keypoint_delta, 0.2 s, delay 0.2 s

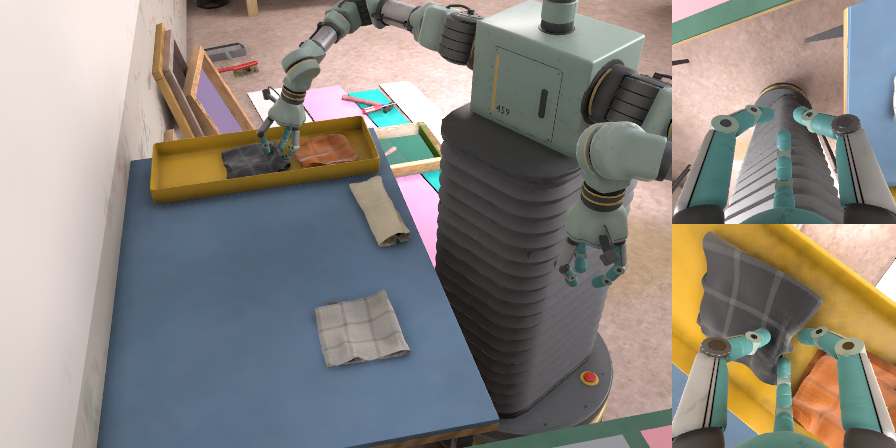R -201 934 1493, -33 94 -6, 91 34 22, 37, tips 0 -26 146, 23 13 146, -23 13 146. L 361 770 811, 0 100 0, -91 0 -42, 27, tips 0 21 146, 18 -11 147, -19 -11 147. Base. Camera 961, -3 62 78, 100 5 0

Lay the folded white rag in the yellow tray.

R502501502505501501496498499t500500500i499500500m500501500 L500500500496500498504500502t500500500i500500500m500500500 B500500500
